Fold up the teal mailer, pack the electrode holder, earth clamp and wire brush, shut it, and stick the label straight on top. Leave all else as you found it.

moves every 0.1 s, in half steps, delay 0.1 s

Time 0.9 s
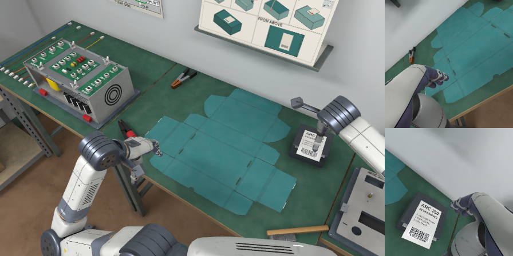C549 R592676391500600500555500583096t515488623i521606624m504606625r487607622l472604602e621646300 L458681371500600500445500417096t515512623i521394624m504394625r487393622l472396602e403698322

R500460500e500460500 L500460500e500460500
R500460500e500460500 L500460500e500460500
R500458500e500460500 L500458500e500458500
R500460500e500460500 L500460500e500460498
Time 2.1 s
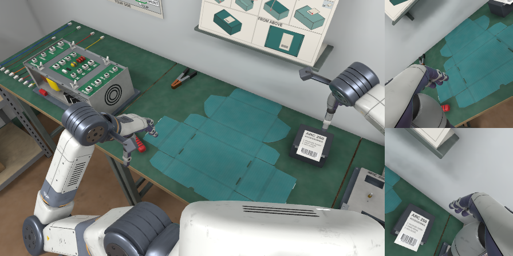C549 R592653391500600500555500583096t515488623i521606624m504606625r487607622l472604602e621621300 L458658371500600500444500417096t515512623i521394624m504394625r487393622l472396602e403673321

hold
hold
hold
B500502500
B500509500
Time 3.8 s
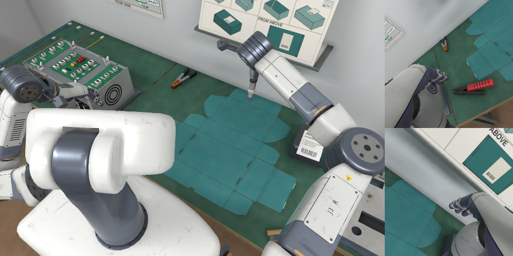C549 R544653426500600500556500583096t515488623i521606624m504606625r487607622l472604602e572621334 L410658407500600500444500417096t515512623i521394624m504394625r487393622l472396602e355673357

B501543500
B501533500
B501523499
B500512499
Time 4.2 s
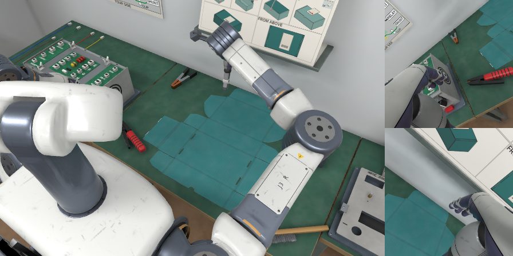C549 R527653437500600500556500583096t515488623i521606624m504606625r487607622l472604602e556621345 L394658418500600500444500417096t515512623i521394624m504394625r487393622l472396602e339673368

hold
hold
hold
hold
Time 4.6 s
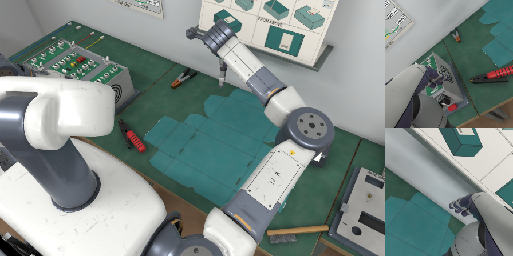C549 R526653438500600500556500583096t515488623i521606624m504606625r487607622l472604602e554621347 L392658420500600500444500417096t515512623i521394624m504394625r487393622l472396602e337673370

hold
hold
hold
hold
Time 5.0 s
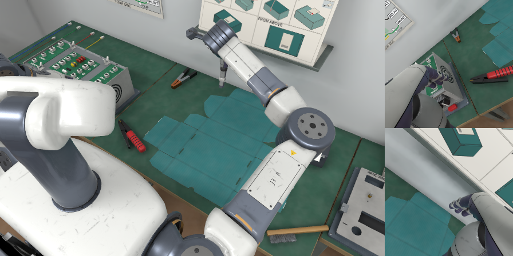C549 R526653438500600500556500583096t515488623i521606624m504606625r487607622l472604602e554621347 L392658420500600500444500417096t515512623i521394624m504394625r487393622l472396602e337673370

hold
Li499500500m500507500r500502500
Li497500500m500533494r500520501l501508504
Li495500500m501556473r501552487l503537506
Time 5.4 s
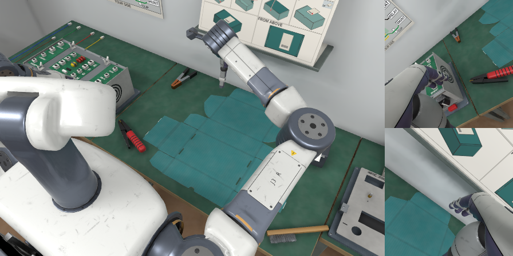C549 R526653438500600500556500583096t515488623i521606624m504606625r487607622l472604602e554621347 L392658420500600500444500417096t515512623i521394624m504395625r487393622l472396602e337673370

Li495500500m502552456r502563458l507561486
Lm502530460r502544447l507556457
Lm501509477r502516459l505528452
Lm501502492r501502485l501504470
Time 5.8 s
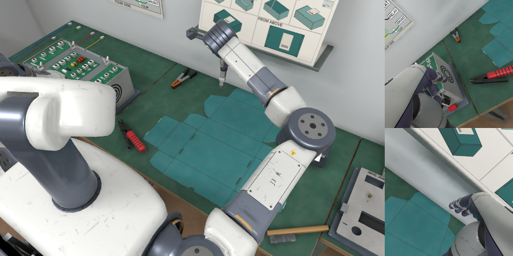C549 R526653438500600500556500583096t515488623i521606624m504606625r487607622l472604602e554621347 L392658420500600500444500417072t515512623i516395624m506455586r489459585l478456591e337673370

Lm500501494r500500498l500499493
Lm500500496r500500498l500500498
Rm500499500 Lm500500497r500499497l500500498
Ri498500500m500485500r500492501l500499501 Ll500500498
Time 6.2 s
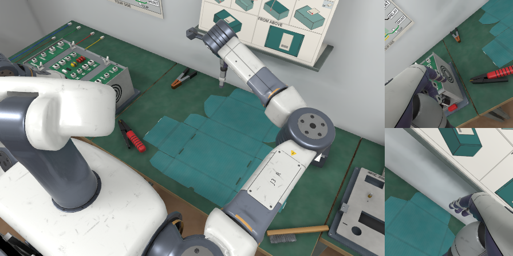C549 R526653438500600500556500583096t515488623i521606624m504606625r487607622l472604602e554621347 L392658420500600500444500417072t515512623i515395624m506457575r490460570l479461562e337673370

Ri496500500m500453485r500462496l502480507 Lr500500498
Ri495500500m501444465r502437471l505448499
Ri496500500m502456453r502445450l507437472
Rm502481463r502471450l505457453
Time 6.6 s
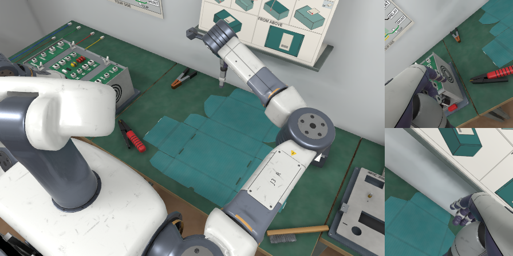C549 R526653438500600500556500583081t515488623i518606624m504563612r487569617l473582609e554621347 L392658420500600500444500417072t515512623i515395624m506457574r490460566l479461560e337673370

Rr501494474l502484460
Rl500499483
Rr501500498l501500497
Rm500500499l501500498
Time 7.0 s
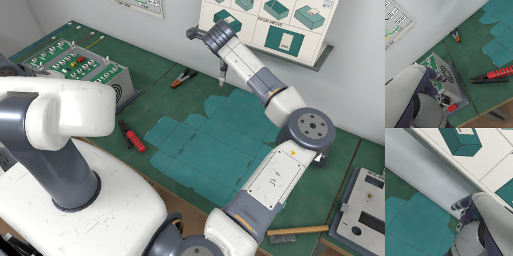C549 R526653438500600500556500583072t515488623i515605624m506544575r490540570l478538563e554621347 L392658420500600500444500417072t515512623i515395624m506457574r490460566l479461560e337673370

hold
R498502500500500502500r500500498
R492506502500500506500l500500498
R484514505501502514500
R474522505501502522500e500510502
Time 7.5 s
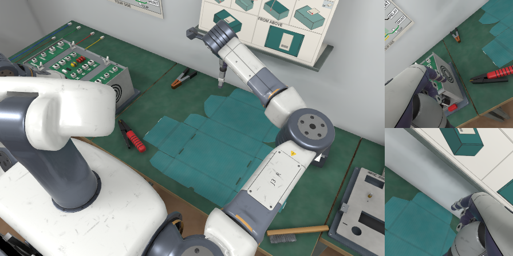C549 R525654438497600500556502583072t515488623i515605624m506544574r490540567l479538560e554622347 L392658420500600500444500417072t515512623i515395624m506457574r490460566l479461560e337673370

R464528506501504530500l500501499e500516502
R454530508504506538500e502524500
R444534511502510548500e502532498
R436534511501512556500e500534500
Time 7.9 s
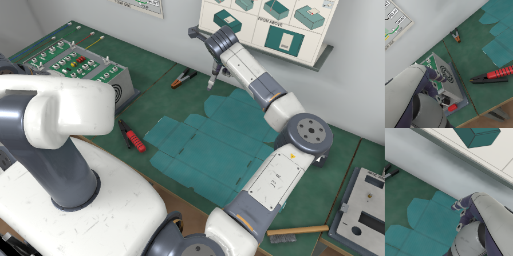C549 R515660440473596502558514581072t515488623i515605624m506544574r490540567l479539559e554626347 L392658420500600500444500417072t515512623i515395624m506457574r490460566l479461560e337673369

R430530511499516564500e500542498
R426524511497520572500e500548496
R424516511494526580500e498552496
R427506515490530587500e498550494
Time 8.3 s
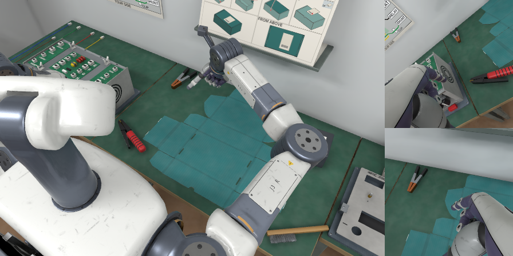C549 R498665443431572507553543573072t515488623i515605624m506544574r490540567l479539559e554634347 L392658420500600500444500417072t515512623i515395624m506457574r490460566l479461560e337673370

R433492519486532593500e498552490
R445476521484534595500e497554488
R457460520484532597500e497554486
R473440521486530597500e497546486
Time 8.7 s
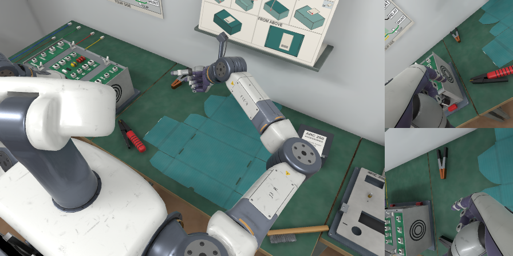C549 R483659447404515524526579556072t515488623i515605624m506544574r490540567l479539559e553645345 L392658420500600500444500417072t515512623i515395624m506457574r490460566l479461560e337673370

R489424521490526591500e499536486
R505410520494524588500e499530488
R521404519496524586500e501526488
R541406520494526584500e501524488
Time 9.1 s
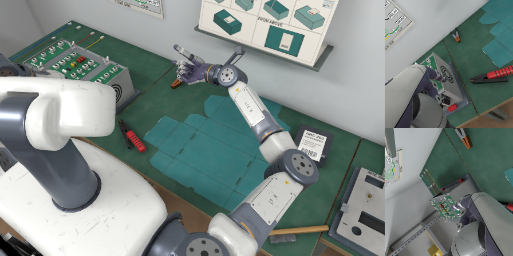C549 R483640453420456542479585549072t515488623i515605624m506544574r490540567l479539559e552653343 L392658420500600500444500417072t515512623i515395624m506457574r490460566l479461560e337673370

R559420519490528583500e501524486
R575436521486532583500e501524486
R585460522480532581500e501524486
R593482522476532579500e499524486
